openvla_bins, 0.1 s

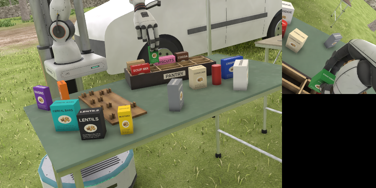R 60 -241 1480, 13 93 34, 22 31 -93, 27, tips 22 43 176, 33 91 178, 9 91 178, -15 61 79, -31 60 72. Base. Camera 491, -12 -93 -34

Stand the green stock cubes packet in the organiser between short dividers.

129 136 131 128 128 128 22 128 128 128 128 128 128 128 128 128 128 128 128 128 128 128 128 128 128
